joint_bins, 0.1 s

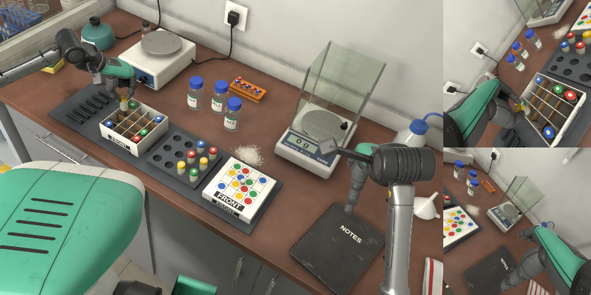R joints 152 83 -80 98 -87 107 -164, 434 -432 1138, 0 -1 -100, 100 0 0, 96, tips 15 -12 123, 21 106 124, 4 106 125, -13 107 122, -28 104 102. L joints 136 50 -96 92 102 -68 5, 613 167 1012, 4 6 -100, -80 60 0, 7, tips 15 -31 124, 16 -60 126, 6 -45 63, -10 -42 56, -22 -42 51. Torso joints 120. Base. Camera -67 -270 1724, 64 14 -76, 30 -95 8

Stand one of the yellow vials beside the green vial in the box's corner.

128 128 128 128 128 128 128 255 128 128 128 128 128 128 128 128 128 128 128 128 128 128 128 127 129 128 129 127 129 129 0 128 128 128 128 128 128 128 128 128 128 128 128 128 128 128 128 128 128 128
